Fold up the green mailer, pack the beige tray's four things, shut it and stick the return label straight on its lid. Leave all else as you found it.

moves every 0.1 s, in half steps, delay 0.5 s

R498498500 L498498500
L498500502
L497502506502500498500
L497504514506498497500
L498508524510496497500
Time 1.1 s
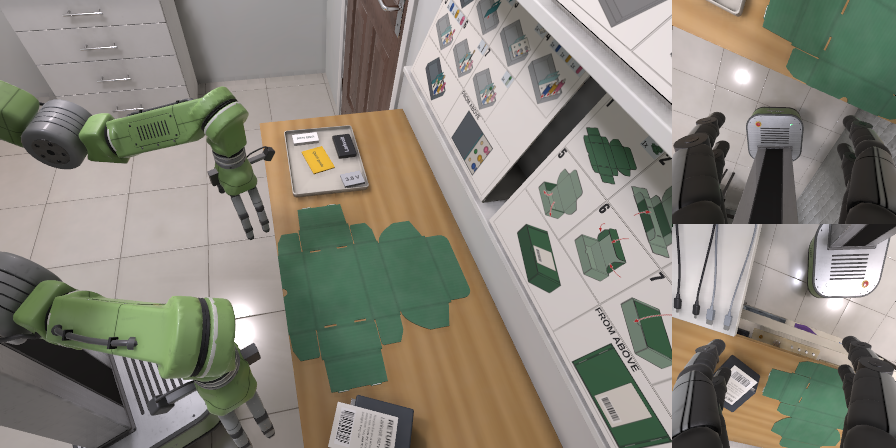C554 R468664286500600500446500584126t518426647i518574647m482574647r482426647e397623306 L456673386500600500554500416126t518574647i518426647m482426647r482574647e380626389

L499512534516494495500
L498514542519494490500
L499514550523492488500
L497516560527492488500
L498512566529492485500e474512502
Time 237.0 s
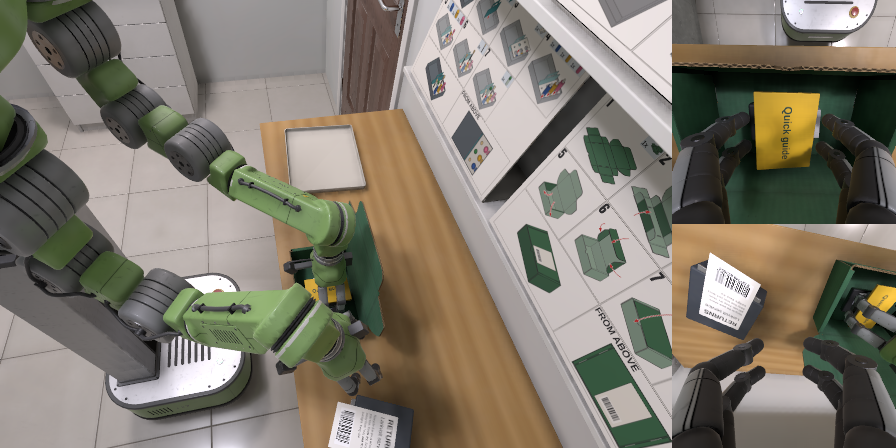C554 R516668302538591514464500593044t518470647i518530647m482530647r482469647e434654318 L504703351500600499481501598097t519557649i518444649m482444650r482556650e438637393

Lt500499499i500501500m500501500r500499500
L498480502t500492500i500506500m500506500r500494500
L498452502t500487500i500512500m500512500r500489500
L497430516t500489500m500511500r500489500
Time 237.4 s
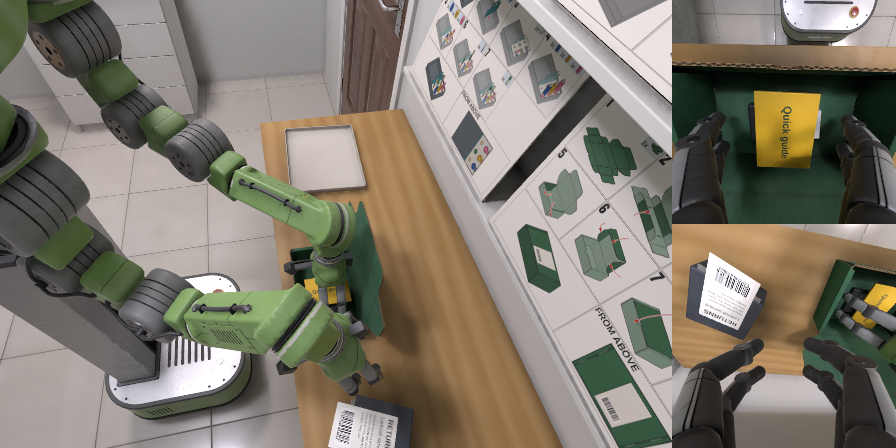C554 R516668302538592514464500593044t518470647i518530647m482530647r482469647e434654318 L504703351500600499481501598126t519573648i518426647m482426647r482573647e438638393

L493418533t500491499i500510499m500510499r500490499
R491500523497486495500 L492430562t500494499i500510499m500511499r500490499
R486502550489468492500 L488452589t500495500i500510500m500510500r500490500
R479504573484452487500 L486472603501512496500t500495500i500505500m500505500r500495500
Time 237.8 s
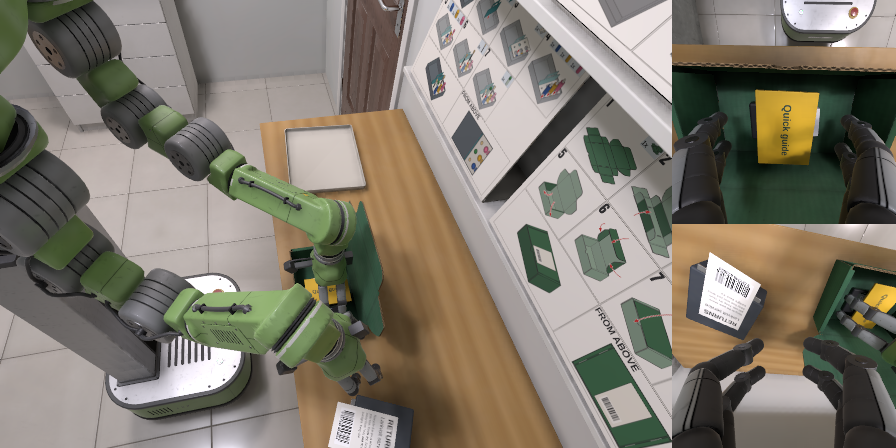C554 R516668302538592514464500593044t518470647i518530647m482530647r482469647e434654318 L504700351500600499481501598123t519569647i518430647m482430647r482569647e438637393

R477506587483444484500 L486480603500530490500t500494500i500504500m500503500r500496500
R475506593481440482500 L486484601503542484500t500499501i500509500m500510500r500491500
R475508593482438480500 L486486599504550480500t500504500i500501500m500501500r500499500
R473508593480438480500 L486488599506552481500t500498500i500499500
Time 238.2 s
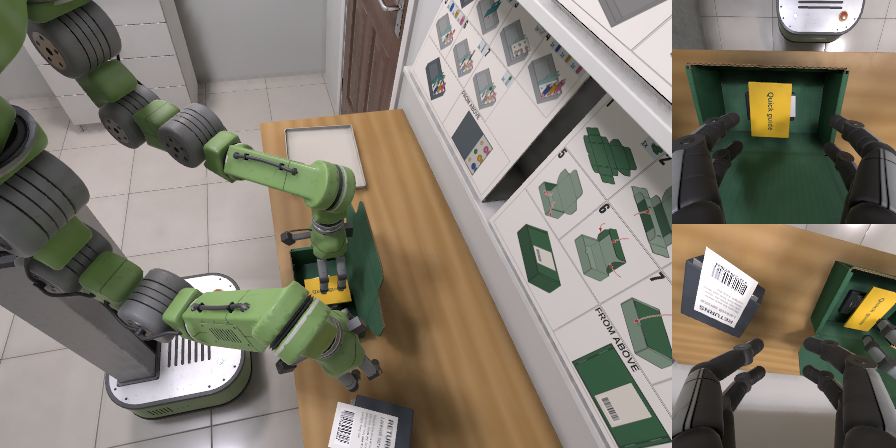C554 R515668305538591516457503590044t518470647i518530647m482530647r482469647e433654319 L503686360501600499481501598097t519557646i518444646m482445646r482555646e436632398

R475508593480440480500 L486488599508554479500i500497500
R476508591480440480500 L486488599509554477500
R476508589480442478500 L486488599511554478500
R479506575482452480500 L486488601515554476500
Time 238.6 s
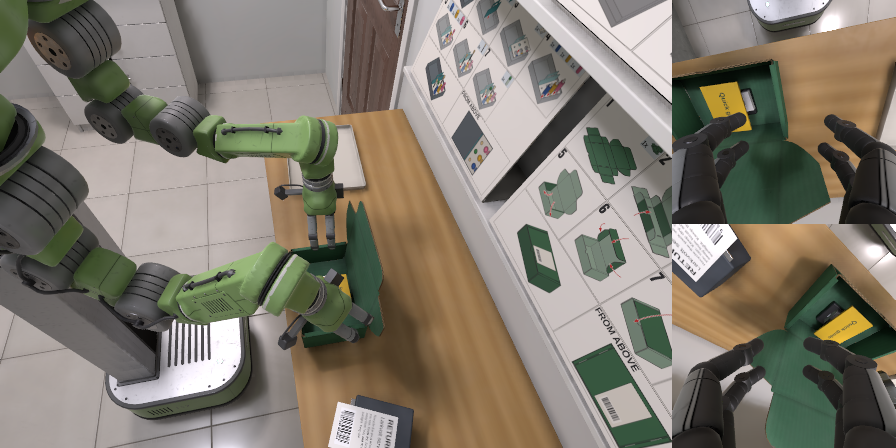C554 R512669322542589519429519568044t518470647i518530647m482530647r482469647e427661325 L501682379509600498500502600087t519552647i518450647m482450646r482550647e426638410

R484504560487462485500 L485488605517554475500
R491502535492476490500 L485486605519554475500
R495500513 L488486604521552476500
L488488600523550476500
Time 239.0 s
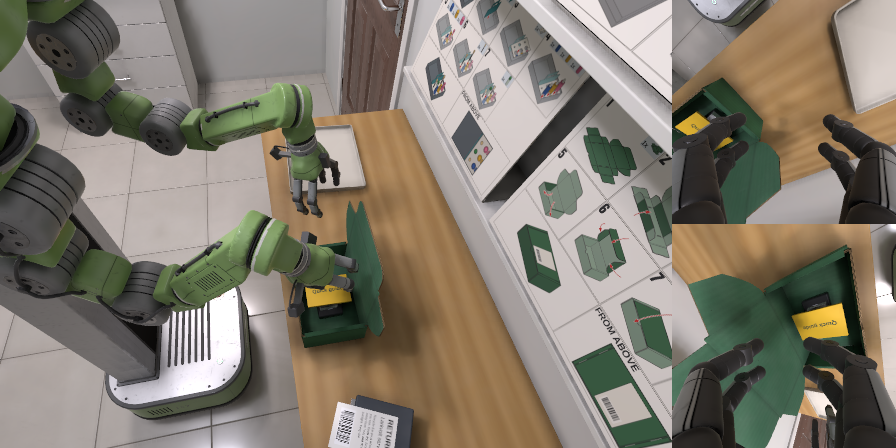C554 R506672344546585526411542520044t518470647i518530647m482530647r482469647e420668330 L499678403526597495543493590085t519551647i518450647m482449647r482550647e415647420

L488490591523546476500
L489490575520538480500
L491492557515528485500
L493494535510516490500
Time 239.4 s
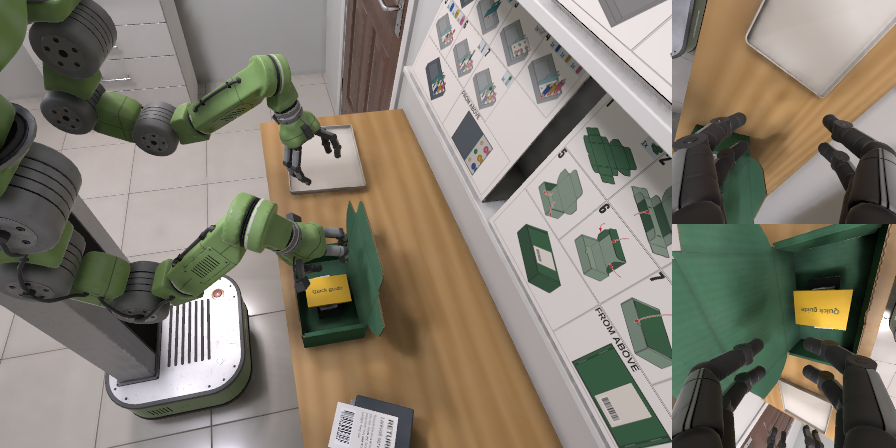C554 R503673355548583529414551495044t518470647i518530647m482530647r482469647e417672333 L496675425541591493572473564085t519551647i518450647m482449647r482550647e405655428

hold
hold
hold
hold
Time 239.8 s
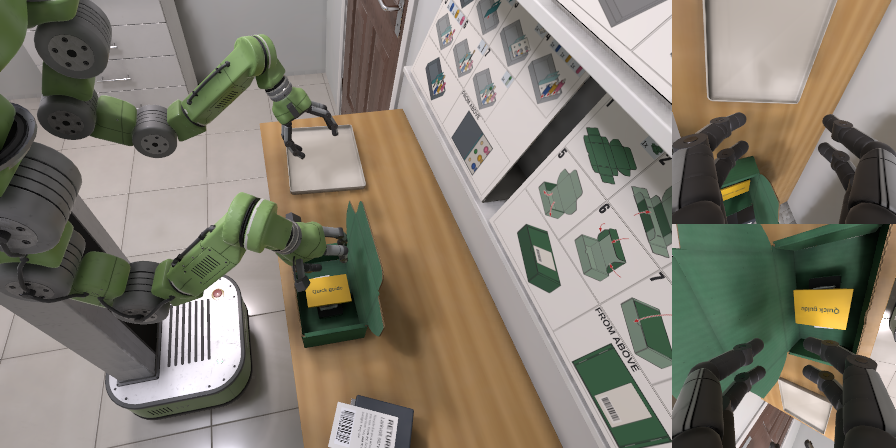C554 R503673355548583529414551495044t518470647i518530647m482530647r482469647e417672333 L495673442552585491581454536085t519551647i518450647m482449647r482550647e399661432

hold
hold
R498500498
hold
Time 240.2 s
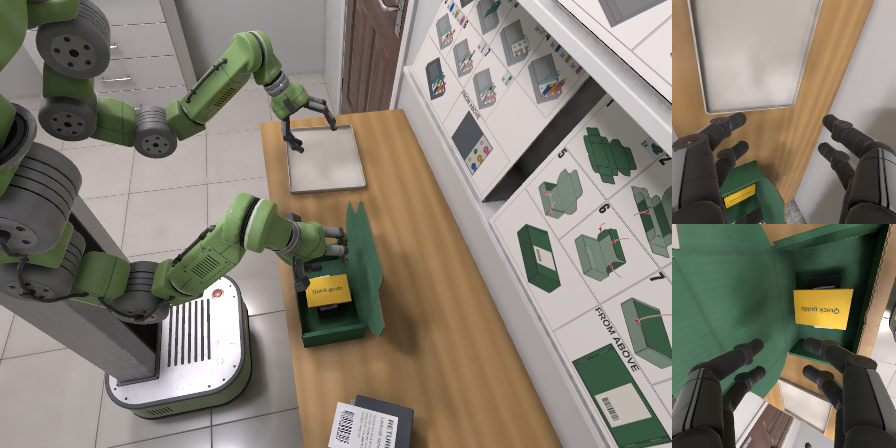C554 R503673355548583529414551495044t518470647i518530647m482530647r482469647e417672333 L494673447555583491582449528085t519551647i518450647m482449647r482550647e398662433

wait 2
B498496500
B494486500
B490473499
B485462499
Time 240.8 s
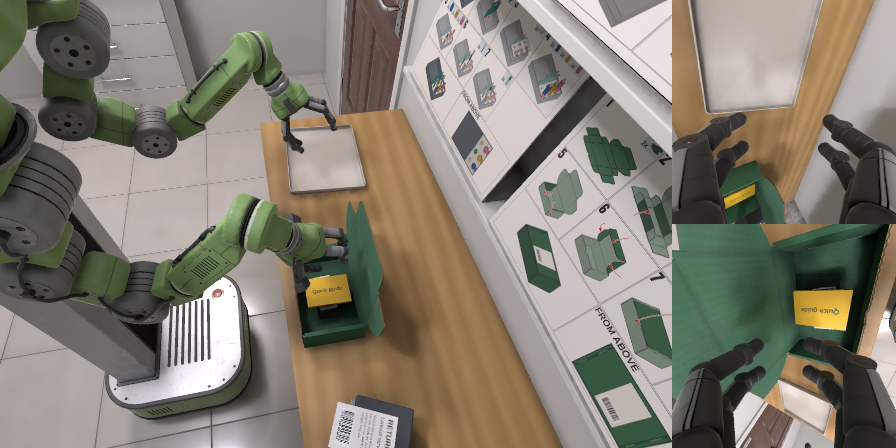C554 R503673355548583529414551495044t518470647i518530647m482530647r482469647e417673333 L494673447555583491582449528085t519551647i518450647m482449647r482550647e398662433

B481453499
B479446499
R498498500 B478442498
B478442498
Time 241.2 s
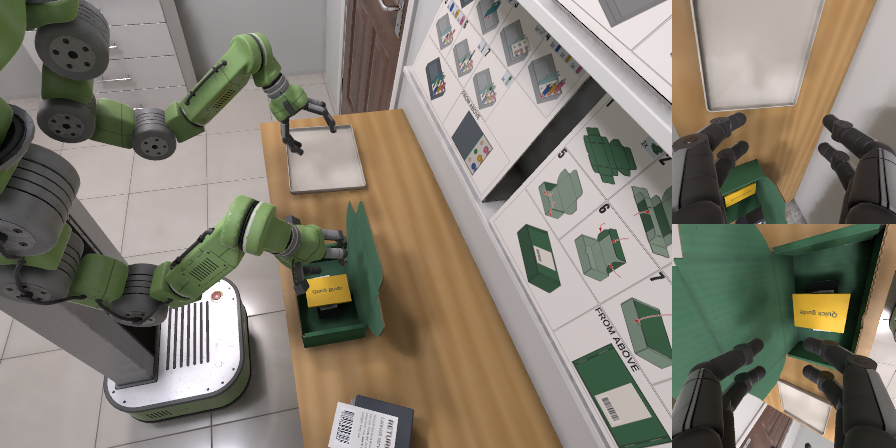C554 R503673352548583528414551495044t518470647i518530647m482530647r482469647e416673330 L494673444555583490582450528085t519551647i518450647m482449647r482550647e398662430

B478445498
B481452499
B484460499
B489471499
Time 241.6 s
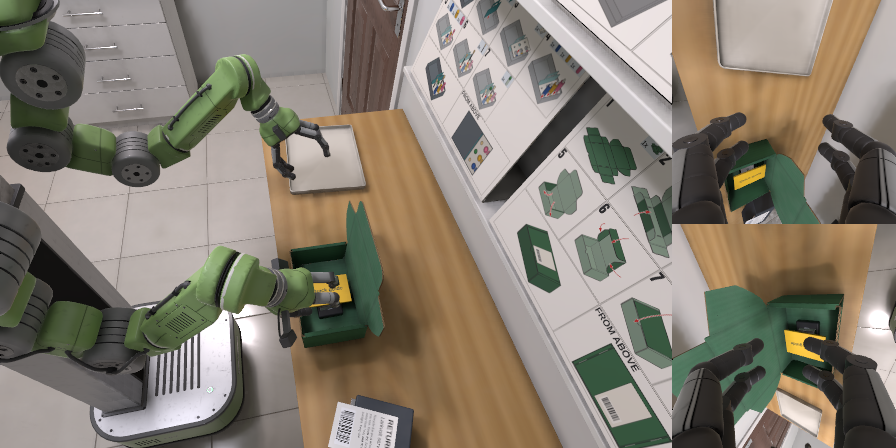C554 R498673328548583529414551495044t518470647i518530647m482530647r482469647e412673309 L490672419555583491582449528085t519551647i518450647m482449647r482550647e394662410

B493483500
hold
hold
hold
